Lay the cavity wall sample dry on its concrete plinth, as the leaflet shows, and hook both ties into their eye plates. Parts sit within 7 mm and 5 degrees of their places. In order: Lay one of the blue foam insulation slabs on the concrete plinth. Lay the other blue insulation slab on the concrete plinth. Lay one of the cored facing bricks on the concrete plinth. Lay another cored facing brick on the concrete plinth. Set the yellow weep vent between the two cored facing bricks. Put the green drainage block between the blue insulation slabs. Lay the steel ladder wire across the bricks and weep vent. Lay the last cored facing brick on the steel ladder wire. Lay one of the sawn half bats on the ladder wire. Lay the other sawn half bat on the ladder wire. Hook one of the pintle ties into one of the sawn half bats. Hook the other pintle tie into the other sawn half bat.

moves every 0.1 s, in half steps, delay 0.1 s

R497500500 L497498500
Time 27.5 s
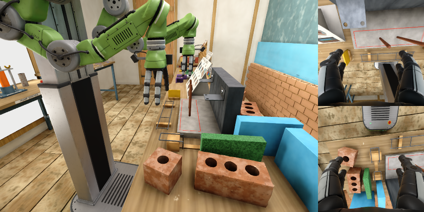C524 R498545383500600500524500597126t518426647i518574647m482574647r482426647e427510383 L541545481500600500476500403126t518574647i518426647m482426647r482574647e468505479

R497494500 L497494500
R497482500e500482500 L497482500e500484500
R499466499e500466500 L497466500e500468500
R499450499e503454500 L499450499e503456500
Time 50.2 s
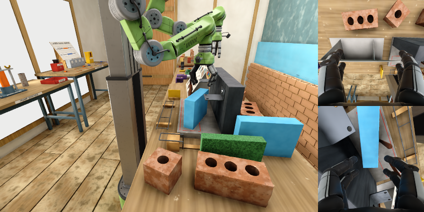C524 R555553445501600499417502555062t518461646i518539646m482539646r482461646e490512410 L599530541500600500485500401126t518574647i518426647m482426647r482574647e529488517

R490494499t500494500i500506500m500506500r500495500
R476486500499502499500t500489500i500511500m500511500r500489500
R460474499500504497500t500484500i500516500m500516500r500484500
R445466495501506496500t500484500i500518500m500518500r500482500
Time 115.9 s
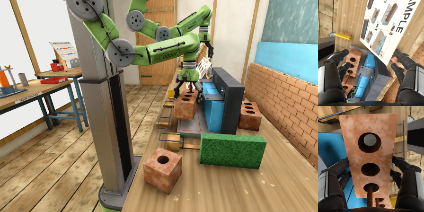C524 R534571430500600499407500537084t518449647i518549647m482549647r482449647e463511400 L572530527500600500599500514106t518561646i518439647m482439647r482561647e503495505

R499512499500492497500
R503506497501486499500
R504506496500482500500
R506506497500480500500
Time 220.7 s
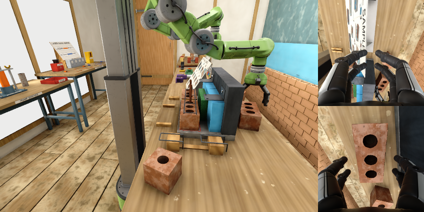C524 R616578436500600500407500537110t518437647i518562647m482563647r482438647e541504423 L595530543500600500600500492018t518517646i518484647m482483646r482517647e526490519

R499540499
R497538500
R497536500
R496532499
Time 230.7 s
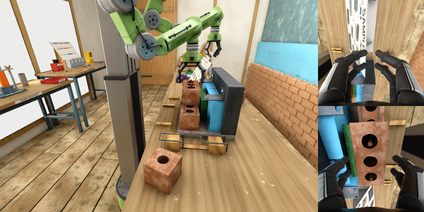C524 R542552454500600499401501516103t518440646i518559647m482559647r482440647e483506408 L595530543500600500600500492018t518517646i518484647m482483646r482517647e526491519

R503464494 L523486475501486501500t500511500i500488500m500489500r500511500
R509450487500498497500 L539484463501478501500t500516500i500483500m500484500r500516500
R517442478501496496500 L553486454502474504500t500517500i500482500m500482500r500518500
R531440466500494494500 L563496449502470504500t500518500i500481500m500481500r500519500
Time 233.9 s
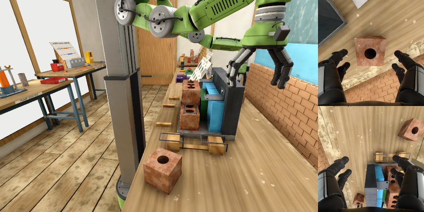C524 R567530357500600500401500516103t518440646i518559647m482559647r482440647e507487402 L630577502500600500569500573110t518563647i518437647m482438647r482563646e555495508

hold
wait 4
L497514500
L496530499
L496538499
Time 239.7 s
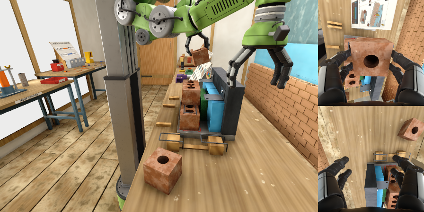C524 R567530357499600500401499516103t518440646i518559647m482559647r482440647e508487402 L557519501530595501595470494085t518551647i518451647m482451647r482551647e477496521

L446542505504512517500m500525498
L460548496504508520500t500489500
L472556486503506524500
L481564480501506525500
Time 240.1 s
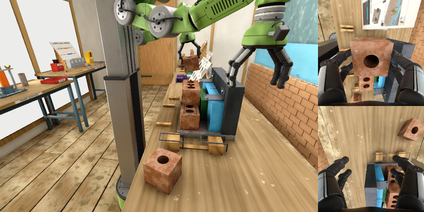C524 R567530357500600500401500516103t518440646i518559647m482559647r482440647e508487402 L547530502518598502598483486085t518551647i518451647m482451647r482551647e469497524

L490564475498504523500
L496560478498502520500
L501546484
L500532492499500504500
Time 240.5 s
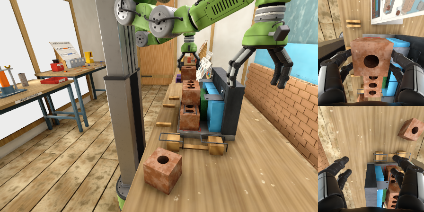C524 R567530357500600500401499516103t518440646i518559647m482559647r482440647e508487402 L545545497501600501599499484085t518551647i518451647m482451647r482551647e474499524

L498514496
L497500500
hold
hold
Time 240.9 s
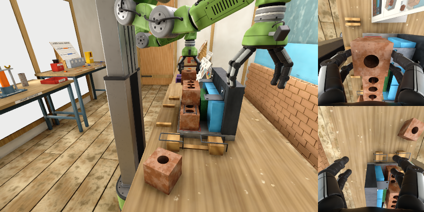C524 R567530357500600500401499516103t518440646i518559647m482559647r482440647e508487402 L546548496500600501599500484085t518551647i518451647m482451647r482551647e475501524

hold
L501504493
L502518486501498499500
L505526483
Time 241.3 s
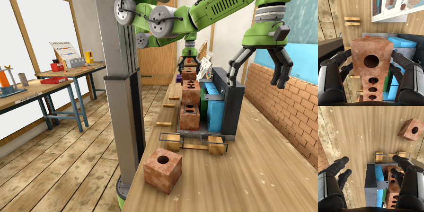C524 R567530357500600500401500516103t518440646i518559647m482559647r482440647e508487402 L546550495500600501599500484085t518551647i518451647m482451647r482551647e476501524

L504526484
L504520490501500499500
L498514496
L499510499
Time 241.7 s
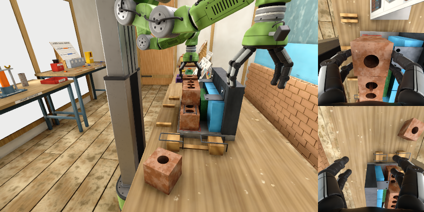C524 R567530357499600500401499516103t518440646i518559647m482559647r482440647e508487402 L547557493501600502599500485085t518551647i518451647m482451647r482551647e478504525

L496510502
hold
hold
L497494500
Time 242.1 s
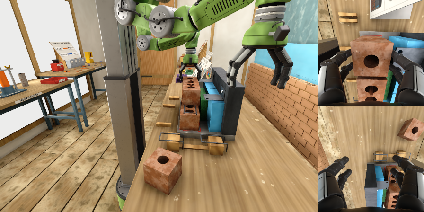C524 R567530357499600500401499516103t518440646i518559647m482559647r482440647e508487402 L547559493501600502599499485085t518551647i518451647m482451647r482551647e478505526

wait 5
L497496500
hold
hold
L497500500t500494500i500512500m500512500r500486500
Lt500499500i500500501m500500501r500499500
L497500500t500501500i500499500m500499500r500501500
Lt500502500i500499500m500499500r500501500
Lt500502500i500498500m500498500r500502500
Lt500503500i500498500m500498500r500502500
Lt500504500i500495500m500495500r500505500
hold
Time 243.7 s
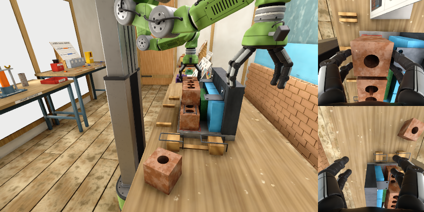C524 R567530357500600500401500516103t518440646i518559647m482559647r482440647e508487402 L547559492501600502599499485091t518554647i518448647m482448647r482554646e478505526

Lt500503499r500505500
Lt500503499
L500498500r500505500
L497498500i500499499
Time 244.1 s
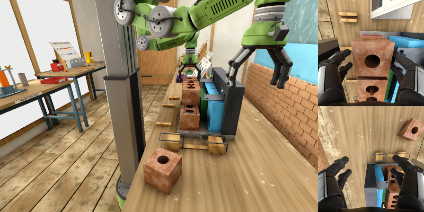C524 R567530357500600500401500516103t518440646i518559647m482559647r482440647e508487402 L547559493501600502599499485097t518557647i518444647m482444647r482556647e478505526

Re500498500 L497490500r500505499e500510500
L499476501
L499460501t500499500r500500499
L499450501r500497500
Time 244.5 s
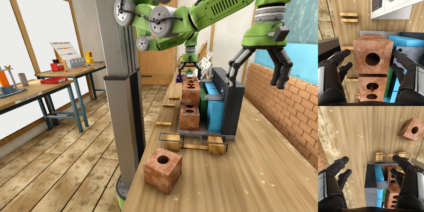C524 R567530357500600500401499516103t518440646i518559647m482559647r482440647e508487402 L546556493501600502599499485099t518558646i518443646m482444647r482561646e478506526

L499460501
L499480501
hold
L500500500r500499500
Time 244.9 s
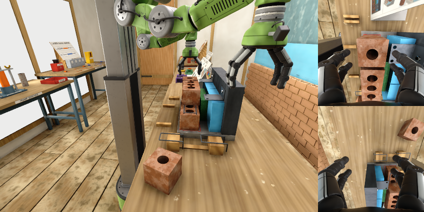C524 R567530357500600500401500516103t518440646i518559647m482559647r482440647e508487402 L546549493501600502599499485099t518557646i518443646m482444647r482558646e479503526

hold
hold
hold
L510484501500504497500
L523468502501508496500
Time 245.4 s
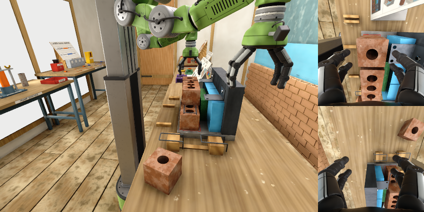C524 R567530357500600500401500516103t518440646i518559647m482559647r482440647e508487402 L546549492501600502599499485099t518557646i518443646m482444647r482557646e479503525

L540452501504512493500
L551444500505514491500
L567438501505518491500
L581436503505520491500
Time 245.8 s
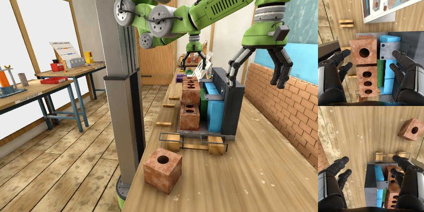C524 R567530357500600500401500516103t518440646i518559647m482559647r482440647e508487402 L554540493506600504597495477099t518557646i518443646m482444647r482557646e485502522

L591446504505520491500
L595460505503520494500e578482462
L602478509501518499500
L608492515500516503500
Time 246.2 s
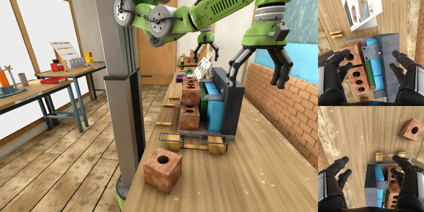C524 R567530357500600500401499516103t518440646i518559647m482559647r482440647e507487402 L573529493511599506592492463099t518557646i518443646m482444647r482557646e500499514

L607504522499514507500
L602506528498512509500
L587504536499506510500
L567498545501500511500
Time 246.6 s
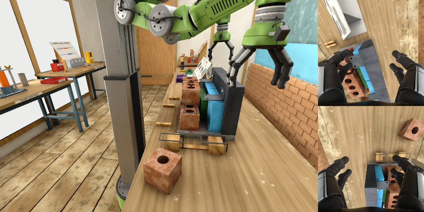C524 R567530357500600500401500516103t518440646i518559647m482559647r482440647e507487402 L596529498505600504588497453099t518557646i518443646m482444647r482557646e522496508

L545492555502496510500
L526490564502492507500
L506494576500484506500
L490496588500480503500
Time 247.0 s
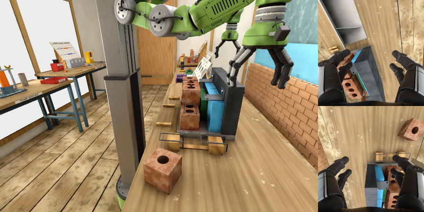C524 R567530357500600500401500516103t518440646i518559647m482559647r482440647e507487402 L607528509497600504589505455099t518557646i518443646m482444647r482557646e536490510

L473500598499476499500
L462506601498474496500
L459508593498474493500
L460508580498478493500
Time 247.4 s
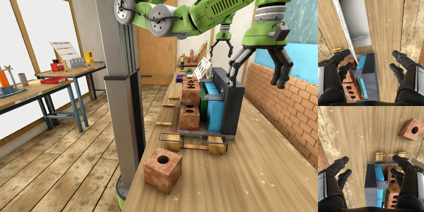C524 R567530357500600500401500516103t518440646i518559647m482559647r482440647e507487402 L602528528496600502595505470099t518557646i518443646m482444647r482557646e533490516

L468508562498482496500
L475508545499486499500
L486504525
hold
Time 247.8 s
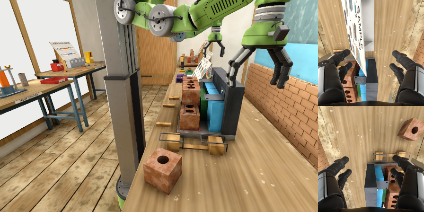C524 R567530358500600500401500516103t518440646i518559647m482559647r482440647e507487402 L596530542499600500599500484099t518557646i518443646m482444647r482557646e527493519

hold
hold
hold
B497500500
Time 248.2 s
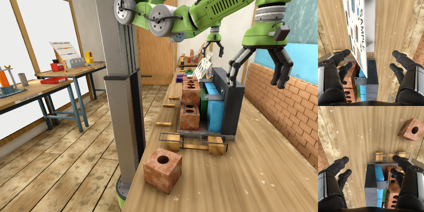C524 R567530357499600500401499516103t518440646i518559647m482559647r482440647e507487402 L595530543499600500599501485099t518557646i518443646m482444647r482557646e527494519

B488500500
B474500499
B461499499
B450499499
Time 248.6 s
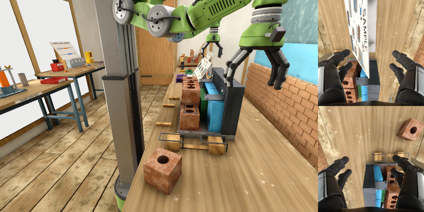C524 R564531358499600500401499516103t518440646i518559647m482559647r482440647e502487403 L592531543499600500599501484099t518557646i518443646m482444647r482557646e522494520

B442499498
B437499498
B436499498
B439499499
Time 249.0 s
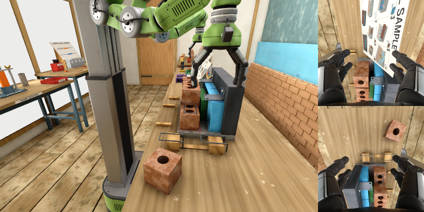C524 R537530361500600500401500516103t518440646i518559647m482559647r482440647e478487406 L567530546500600500599500484099t518557646i518443646m482444647r482557646e499494523

L507502498500500500500 B444499498
B452499499
L503500500 B462500499
B475500499
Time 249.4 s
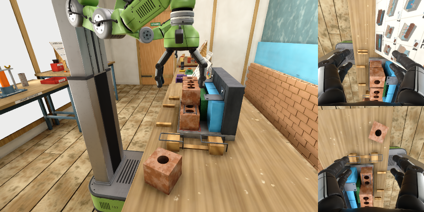C524 R514530364500600500401500517103t518440646i518559647m482559647r482440647e455487408 L544530549500600500599500484099t518557646i518443646m482444647r482557646e476494526

B488500499
hold
hold
hold
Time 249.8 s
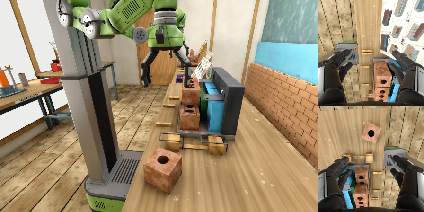C524 R506530365500600500401500517103t518440646i518559647m482559647r482440647e448487410 L536530550500600500599500483099t518557646i518443646m482444647r482557646e469494527

hold
hold
hold
hold
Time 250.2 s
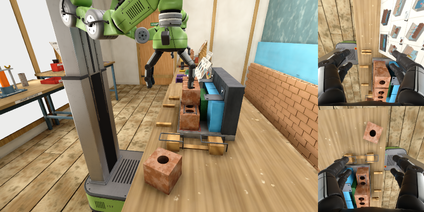C524 R508530364499600500401499517103t518440646i518559647m482559647r482440647e448487410 L538530550499600500599501483099t518557646i518443646m482444647r482557646e469494527

hold
hold
hold
R495514493500504500500t500497500i500504499m500504499r500497499
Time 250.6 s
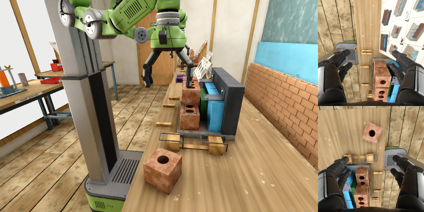C524 R507530365500600500401500517103t518440646i518559647m482559647r482440647e448487410 L538530550499600500599500483099t518557646i518443646m482444647r482557646e469494527

R491528486500508497500
R489544479500512497500m500504500r500497500
R489554474499514499500m500502500
R489570468500520500500
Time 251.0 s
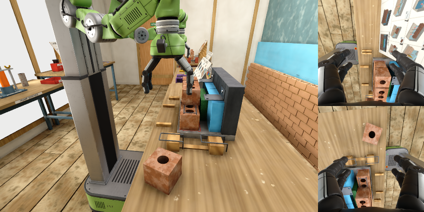C524 R507536362500600500402500522109t518438646i518562646m482562646r482438646e448490409 L538530550500600500599500483099t518557646i518443646m482444647r482557646e469494527

R488580465500524500500
R486586462499524499500
R484586461499524499500
R484584458499524499500
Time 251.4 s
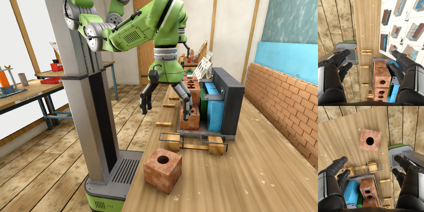C524 R505552355500600501407499537110t518437646i518563646m482563647r482437647e449498407 L538530550499600500599500483099t518557646i518443646m482444647r482557646e469494527

R487580461499522499500
R490572469499516499500
R493562480499510499500
R495550490
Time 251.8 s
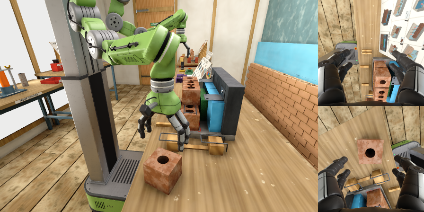C524 R502569347500600501414499551110t518437646i518563646m482563647r482437647e450503403 L538530550500600500599500483099t518557646i518443646m482444647r482557646e469494527

R497538497
R497520500
hold
hold
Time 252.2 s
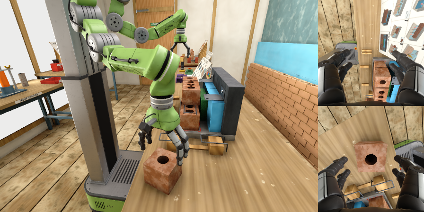C524 R502578345500600501415499552110t518437646i518563646m482563647r482437647e450506402 L538530550499600500599500483099t518557646i518443646m482444647r482557646e469494527

hold
hold
R497514500500502500500
R497530500499502499500
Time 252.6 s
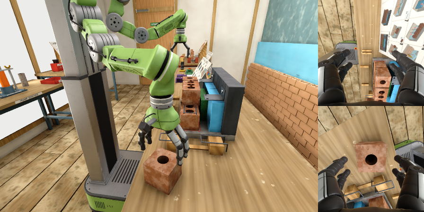C524 R502579345500600501415500553110t518437646i518563646m482563647r482437647e450506402 L538530550500600500599500483099t518557646i518443646m482444647r482557646e469494527

R497538500
R499534501
R499530501
R499524501
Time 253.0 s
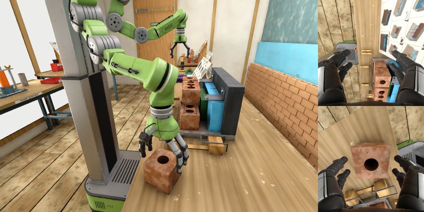C524 R502586345501600500415500553110t518437646i518563646m482563647r482437647e451507401 L538530550500600500599500483099t518557646i518443646m482444647r482557646e469494527

R497512500
R497502500
R499498501
hold
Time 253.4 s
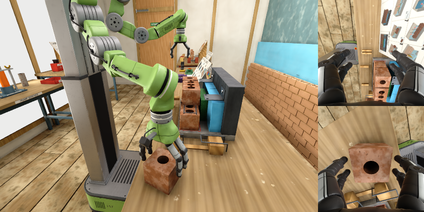C524 R502588345501600500415501553110t518437646i518563646m482563647r482437647e451508401 L538530550500600500599500483099t518557646i518443646m482444647r482557646e469494527

Rt500504500i500496500m500497500r500502500
Rt500510500i500490500m500491500r500508500
Rt500513500i500487500m500488500r500512500
Rt500509500i500488500m500488500r500512500
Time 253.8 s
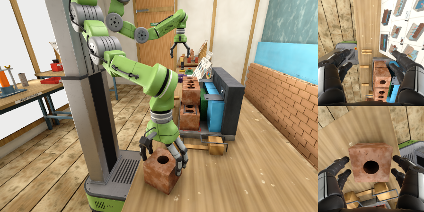C524 R502588345501600500415501553097t518444646i518557646m482558647r482441647e451508401 L538530550499600500599500483099t518557646i518443646m482444647r482557646e469494527

Rt500505500i500494500m500495500r500505500
Rt500492500i500499500m500499500r500505500
Rt500498501i500490501m500491501r500508501
Rt500510501i500475499m500476499r500523499
Rt500523500i500462495m500463495r500537495
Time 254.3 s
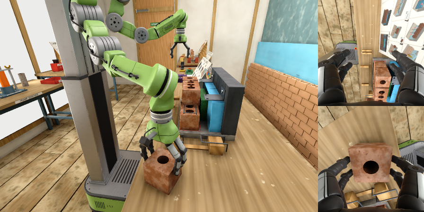C524 R502588345501600500415501553092t518444647i518551646m482552647r482449647e451508401 L538530550500600500599500483099t518557646i518443646m482444647r482557646e469494527

Rt500523498i500460493m500461493r500540493
R501496499
R501486499500500500500t500520499i500463494m500464494r500538494
R500472500t500518499i500466494m500466495r500535495
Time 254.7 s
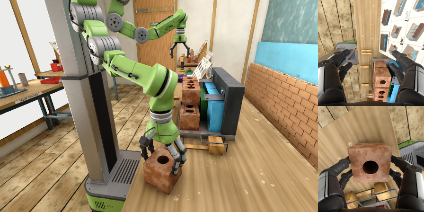C524 R501588345500600500415500553084t518449647i518549647m482549647r482449647e451508401 L538530550499600500599500483099t518557646i518443646m482444647r482557646e469494527

R503452503500500503500t500516500i500469496m500470496r500532496
R505438513499500507500t500513500i500472497m500473497r500529497
R511428526501498514500t500512500i500474497m500475498r500527498
R517426540502496518500t500511500i500476498m500477498r500525498
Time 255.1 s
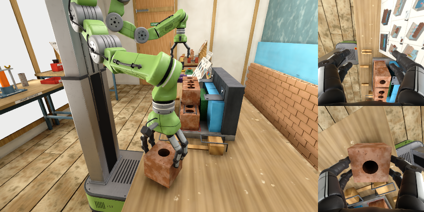C524 R502578348495600500415495553085t518448647i518548647m482549647r482449647e452506402 L538530549499600500599501483099t518557646i518443646m482444647r482557646e469494527

R528426555504494520500t500511500i500478498m500478498
R536428568504492520500t500511500m500479498r500525498
R542426573505486513500
R543426574507484504500i500479498
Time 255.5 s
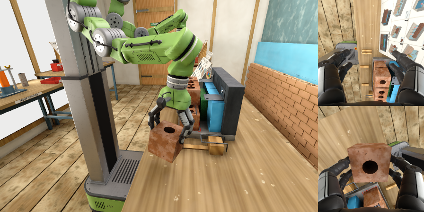C524 R508566359483599501414485549085t518447647i518548647m482548647r482448647e456501404 L538530550499600500599501483099t518557646i518443646m482444647r482557646e469494527

R542430579508482500500t500511500
R539432582508480500500
R537440587507478501500
R538446592506478503500
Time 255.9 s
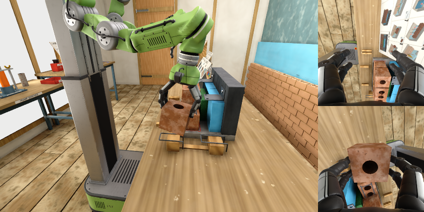C524 R517553375483598504408482535085t518447647i518548647m482548647r482448647e458496408 L538530550499600500599501483099t518557646i518443646m482444647r482557646e469494527

R537454596506482500500
R538458594504484496500e510484525
R537464593501486487500e501492528
R535468589499488483500e494500527
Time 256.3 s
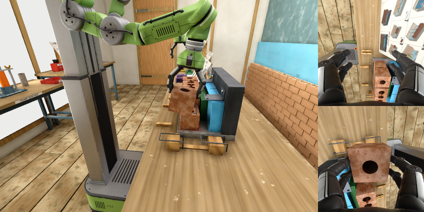C524 R525546395484599504404483522085t518447647i518548647m482548647r482448647e461492413 L538530550499600500599501483099t518557646i518443646m482444647r482557646e469494527

R529478578498492482500e491508524
R526488564498494482500
R519498547498496485500
R513506531499498489500
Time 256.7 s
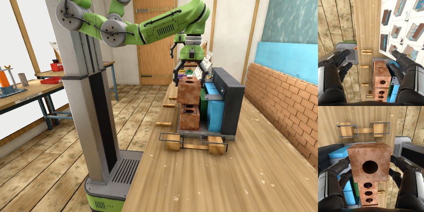C524 R532544411497600501401497517085t518447647i518548647m482548647r482448647e458495419 L538530550499600500599500483099t518557646i518443646m482444647r482557646e469494527

R508514518
R503516508498500496500
R499508504
hold
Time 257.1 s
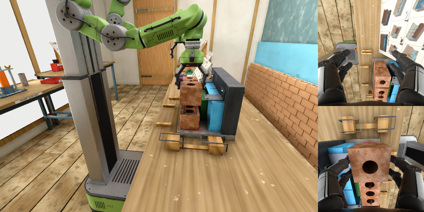C524 R533548413500600500401500516085t518447647i518548647m482548647r482448647e457498420 L538530550499600500599501483099t518557646i518443646m482444647r482557646e469494527

R497492500501500499500
hold
R497492500
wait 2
R500506506
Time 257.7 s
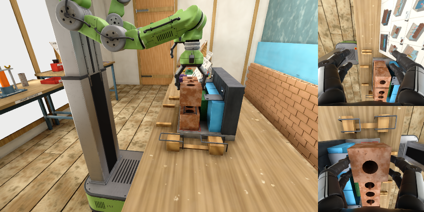C524 R533548414500600500401500516085t518447647i518548647m482548647r482448647e457498420 L538530550499600500599501483099t518557646i518443646m482444647r482557646e469494527

R502520513499500499500
R504528517
R505526515
R502522510
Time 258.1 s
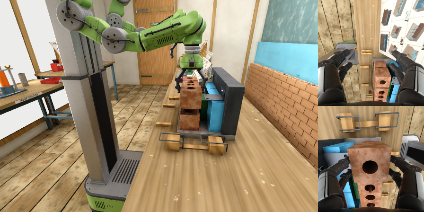C524 R534553416500600500401501516085t518447647i518548647m482548647r482448647e457500420 L538530550499600500599500483099t518557646i518443646m482444647r482557646e469494527

R499516504
R497510500
R496508499
R497502500
